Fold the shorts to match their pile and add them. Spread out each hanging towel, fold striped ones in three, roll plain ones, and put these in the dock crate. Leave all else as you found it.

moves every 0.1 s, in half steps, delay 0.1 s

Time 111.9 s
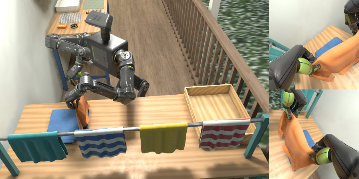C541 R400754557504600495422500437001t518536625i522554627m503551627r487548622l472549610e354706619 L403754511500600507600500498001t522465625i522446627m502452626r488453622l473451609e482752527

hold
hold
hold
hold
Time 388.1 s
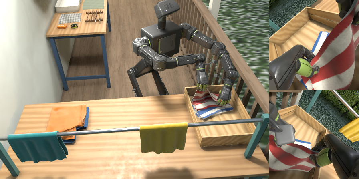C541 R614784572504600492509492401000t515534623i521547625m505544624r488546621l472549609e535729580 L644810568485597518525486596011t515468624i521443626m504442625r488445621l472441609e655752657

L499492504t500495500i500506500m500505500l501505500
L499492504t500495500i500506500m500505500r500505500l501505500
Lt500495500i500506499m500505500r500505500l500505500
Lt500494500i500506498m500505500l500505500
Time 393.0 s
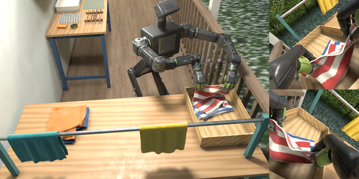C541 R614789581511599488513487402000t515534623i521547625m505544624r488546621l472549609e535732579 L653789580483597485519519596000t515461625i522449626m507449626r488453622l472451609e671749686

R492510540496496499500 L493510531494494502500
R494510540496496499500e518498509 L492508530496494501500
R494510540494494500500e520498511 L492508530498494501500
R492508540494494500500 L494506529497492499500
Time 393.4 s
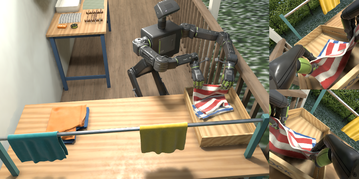C541 R613791589512598484517482403000t515534623i521547625m505544624r488546621l472549609e539732581 L652791587483597481515522596000t515461625i522449626m507449626r488453622l472451609e673750694

R492508540496494499500 L494504527497492499500
R494508540494494502500 L492506528498494501500
R494506540494494500500 L491504526498494501500
R494506542494494500500 L491504526497492499500
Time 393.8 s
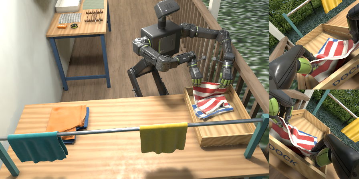C541 R612793598513597481521478405000t515534623i521547625m505544624r488546621l472549609e543733583 L652793592484596478510524597000t515461625i522449626m507449626r488453622l472451609e674750701

R494506540496494499500 L491504524497492499500
R494504533496494499500 L493502519498494501500
R494502523 L493500513e502492512
R497500511498498501500 L494498508
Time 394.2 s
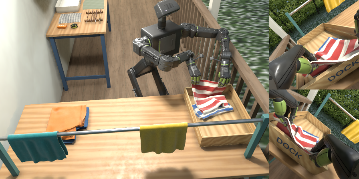C541 R611794605514597478525475406000t515534623i521547625m505544624r488546621l472549609e546735585 L651794596485596476506525597000t515461625i522449626m507449626r488453622l472451609e674749705

hold
hold
hold
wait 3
R495500506 L496498501500498500500
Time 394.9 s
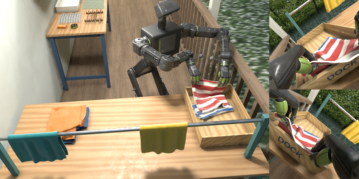C541 R611794605514597478525475407000t515534623i521547625m505544624r488546621l472549609e547735586 L650794597485596476506525597000t515461625i522449626m507449626r488453622l472451609e674749705

R495500512 L494498502
R493502519497500499500e514498510 L493500504
R492502521 L491500505498498501500
R491502524 L489500505498496501500
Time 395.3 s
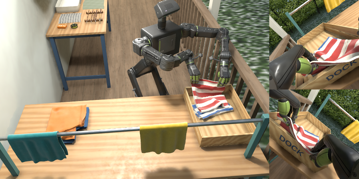C541 R610795608514596477525474407000t515534623i521547625m505544624r488546621l472549609e549735587 L649794597485596476504525597000t515461625i522449626m507449626r488453622l472451609e674750706

R491502524498498501500e511524507 L489498505
R491504524e513530508 L489500505500498500500
R493504523497500499500e511526507 L490500503
R495502518497500499500e512524511 L492500502500498500500
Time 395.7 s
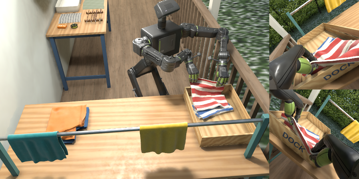C541 R609796613515596475525472407000t515534623i521547625m505544624r488546621l472549609e551740589 L648794598485596475502526597000t515461625i522449626m507449626r488453622l472451609e674750707

R494502514e506524506 L493500504
L497496503500498500500
R497500503
hold
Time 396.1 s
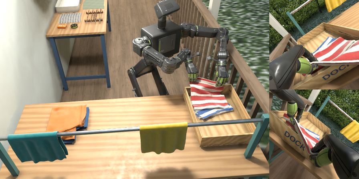C541 R609796615515596475526472407000t515534623i521547625m505544624r488546621l472549609e552743589 L647795598485596475501526597000t515461625i522449626m507449626r488453622l472451609e674750707

hold
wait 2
R496492493 L497494499500502500500
R497488484500502500500e489508493 L499492496500504500500
R498484473503504501500e484504488 L500490492502504499500
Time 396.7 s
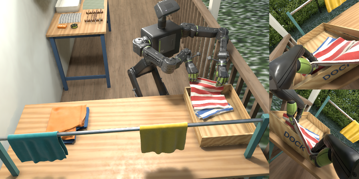C541 R609795614514596475525472407000t515534623i521547625m505544624r488546621l472549609e551743588 L648794598485596475503525597000t515461625i522449626m507449626r488453622l472451609e674749707

R498482465504506501500e480476483 L501490489503506501500
R498482461504506501500e481458485 L503490489503508501500e500500494
R500486460504506501500e481458487 L503490489502508499500e499498484
R500490460504506501500e479472486 L502494487502506499500
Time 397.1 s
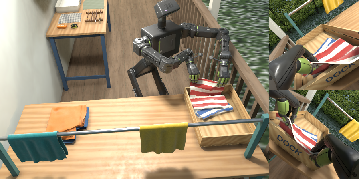C541 R609793604512597478521476405000t515534623i521547625m505544624r488546621l472549609e546737585 L649792595483596478508523597000t515461625i522449626m507449626r488453622l472451609e674749703

R498492459506506500500e477488486 L502494487503506501500
R498492459506504500500 L502492485503506501500
R497496457504504501500 L502494485504506499500
R500498458504504501500 L502496480504506499500
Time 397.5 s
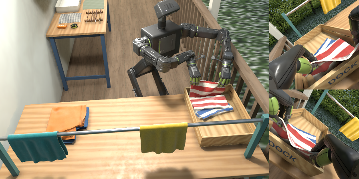C541 R609792596510598481518479404000t515534623i521547625m505544624r488546621l472549609e541735582 L649792592482596481512521597000t515461625i522449626m507449626r488453622l472451609e674749699

R500502460504504501500 L502500479504504499500
R500504458504504501500 L501504477502504499500
R500506460504502501500 L501506475502504499500
R500508460504502501500 L500508473504504501500
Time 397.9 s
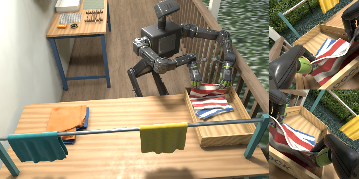C541 R610793587509598485516483403000t515534623i521547625m505544624r488546621l472549609e536736580 L650793587481597484516519597000t515461625i522449626m507449626r488453622l472451609e673750693

R500510460504504501500e487502493 L501508470504506499500
R498512461504504501500 L503510468504506499500
R499514463504504501500e487518493 L501512468502504499500
R499520465504502501500 L501518470504504501500
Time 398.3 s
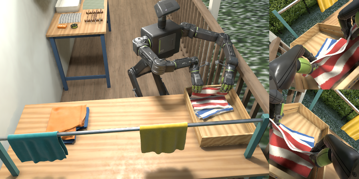C541 R610796579507599488513487402000t515534623i521547625m505544624r488546621l472549609e533738578 L651796580481597488519516597000t515461625i522449626m507449626r488453622l472451609e670751684

R500520466504502501500 L502518472504504501500
R499522469504504501500 L500520473504502501500
R497528471506504500500 L499526475506502500500
R500530473506502500500 L499528475506502500500
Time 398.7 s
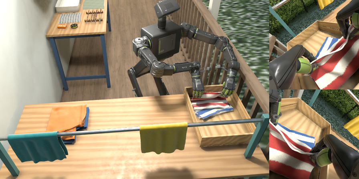C541 R610802572506599492511491401000t515534623i521547625m505544624r488546621l472549609e532741577 L652801574479598492522512597000t515461625i522449626m507449626r488453622l472451609e667754676

R499532475506502500500 L499530475506502500500
R498532480506502500500 L500530479
R498532482504502501500 L498530482504500499500
R498526488503500501500 L498526488506500498500
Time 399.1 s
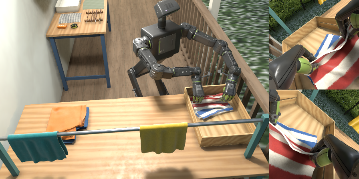C541 R611810567505600497509496401000t515534623i521547625m505544624r488546621l472549609e531746578 L652809569479598497523508597000t515461625i522449626m507449626r488453622l472451609e662757669

R498520494503500501500 L498518492
L497508499502500499500
R498500501
hold
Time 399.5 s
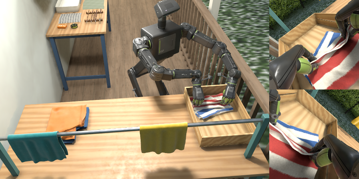C541 R611812566505600498510497400000t515534623i521547625m505544624r488546621l472549609e531748578 L652811568479598499523506597000t515461625i522449626m507449626r488453622l472451609e660758666

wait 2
R498498501
Rt504529487i498484492m500496497r499504501l499503501 L500496500t505466482i497518491m498510494r499497500l499497501
R498498501t501509497i500504500m499512501r499516502l497515502 L504496501t502490495i499499499m497495499r499485502l497486502
R497498499t500485501i500527502m499530502r497534502l498529502 L504496499t500520500i500476501m498479500r499467502l498472502
R499498496t500475502i500533501m499534503r499531500l501530500 L503498497t500531501i500471500m498468501r500470501l500471500
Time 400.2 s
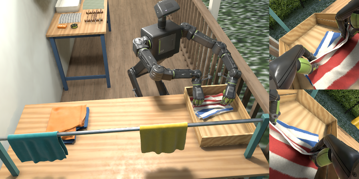C541 R611812566505600498510497400004t515536622i521555626m503556625r486562623l469563612e531748578 L653811568479598499523506597002t515461623i522443626m505443625r486438624l469438612e660758666

R498498492t500471502i499527500m501524500r501519498 L500498494t500533501i499472499m499473500r501482498
R498498492t500485501i500515499m501514499r502508498l502508498 L498498494t500517500r501492497l502491498
R498498492m501506499l501505498 L496498495t500504499i499495499m499496499r501495498l502494498
R500498492 L496496493
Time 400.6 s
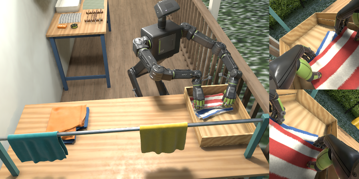C541 R611813564505600498509497400058t515509625i521583626m504582625r487583622l472583610e531748578 L653811566479598499523506597060t515491625i521416625m504416626r487418622l472417610e659758664

R500498492t500501500l501503499 L498496492r500498500
R498498494e502494499 L498498492l500499500
R498496494 L496498495e494496487
R498496494 L496496495
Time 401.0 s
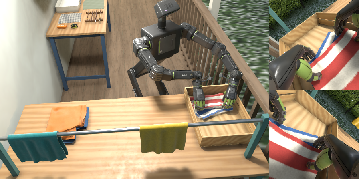C541 R611813562505600498509497400058t515510625i521584626m504583625r487583622l473586609e531747578 L653811565479598499523506597059t515490624i521416625m504416626r488416621l472414609e657758662

R500496492 L498494492
R500498492 L496498493
R500496492 L496496493
R498494494 L496494495
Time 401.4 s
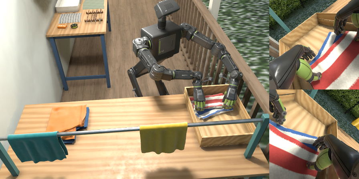C541 R611812561505600498509497400058t515510625i521584626m504583625r487583622l473586609e531747578 L653811563479598499523506597059t515490624i521416625m504416626r488416621l472414609e656757660

R498492494 L496492495
R498492494 L494492495
R498494492 L494494495
R498494492 L496494495
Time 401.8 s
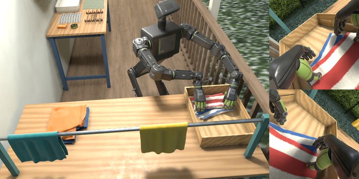C541 R611811559505600498510497400058t515510625i521584626m504583625r487583622l473586609e531746577 L653810561479598499523506597059t515490624i521416625m504416626r488416621l472414609e655757658

L496494495
R497496499
hold
hold
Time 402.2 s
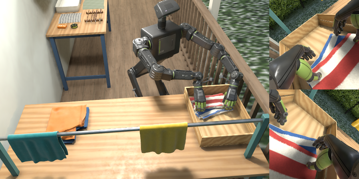C541 R611811558505600498509497400058t515510625i521584626m504583625r487583622l473586609e531746577 L652810560479598499523506597059t515490624i521416625m504416626r488416621l472414609e654756657

R499498503
hold
hold
R499498503
hold
R499498503
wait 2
R499482503t500506500i500495500m500494500r500494500l500493500 L497480503t500494500i500506500m500506500r500506500l500506500
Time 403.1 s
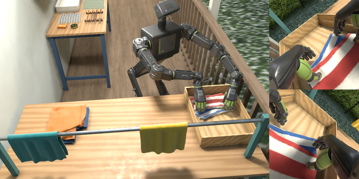C541 R612811558505600498509497400058t515510625i521584626m504583625r487583622l473586609e531746577 L652810560479598499523506597059t515490624i521416625m504416626r488416621l472414609e654756657

R499464503t500511500i500489500m500489500r500489500l500489500 L497462503t500496500i500502500m500501500
R498448501501500497500t500502500i500496500m500496500r500495500l500495500 L497448503497498503500t501483498i500508499m501504499r500506500l500505500
R498444501501500496500t500511498i500495499m500497499r500495500l500496500 L497444503495494506500t500496500i500505500m500506500r500505500l500505500
R496452499499502490500t500503500i500496500m500497500r500497500l500497500 L499452504493486511500t500497500m500505500r500505500l500505500
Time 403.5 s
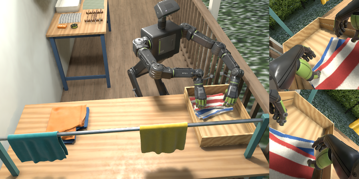C541 R612802558506600498509497400044t515518624i521577626m504576625r487576622l473578609e529742577 L652800561477597497521508598041t515478623i521424625m504421625r488423622l472421609e657753659

R496464499499502484500i500495500e476484491 L502464506490478516500t500500501i500504501m500505500r500505500
R492468496498502482500t500507499i500495499m500497500 L502470508487476519500t500498500i500501500m500501500r500503500l500502500e526502538
R492466494498502482500t502523494i499487497m500493498 L502470508488476521500t501482496i500509498m500505498
R491464492498504482500t500499500i500501500m500499500 L503468510488476521500t500499500i500502500m500503500
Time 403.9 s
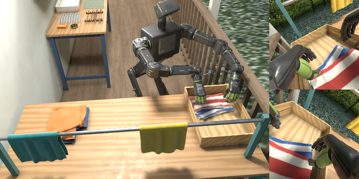C541 R611794557519598497507495400025t516529623i521568624m504571625r487572622l472574609e523739575 L653793561467593484502518598034t515475624i521428625m504426625r488428622l472425609e663753668

R491466490498504482500t499493502i500504501 L503470510487474519500t501491498i500506499m500504499
R491464490497502482500t499487503m500503501 L503468510489474518500t499509502i500497501m500500501
R490464488497502482500 L504468511489476518500
R488466487498502482500 L504468511487476519500
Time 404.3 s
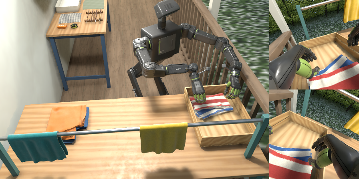C541 R610787555532595494504493400034t515522624i521572625m504572625r487572622l472574609e516738573 L654787562458585469481525595032t515475624i521429625m504428625r488428622l472425609e667752676

R488466487498504482500 L501470510487476519500
R488472489498504480500 L501474510487476519500
R488476489499504475500 L501476510488474521500
R488480487498504473500 L500480508488474521500e509486522
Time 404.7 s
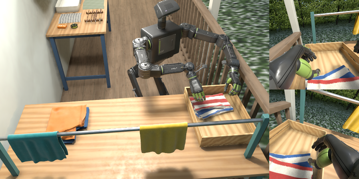C541 R609781552546588492500491400034t515522624i521572625m504572625r487572622l472574609e509739572 L655781564454575453459530586035t515478624i521428625m504428625r488428622l472425609e670751684

R488482489497504471500 L498480507489476518500
R488482487497504471500 L497482509489478520500
R485484486496504472500 L495484510488476521500
R485484484496504472500e463516501 L499484509488476521500
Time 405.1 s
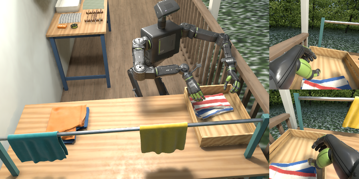C541 R607777549563577488495489401035t515522624i521572625m504572625r487572622l472574609e500743572 L654777565454563438441529575035t515478624i521428625m504428625r488428622l472425609e671755689

R486482483497504471500 L500484508487476519500
R485482479497504471500 L500482508487474519500
R483484480497504471500 L499482509487474519500
R483486480498504473500 L499482509487476519500
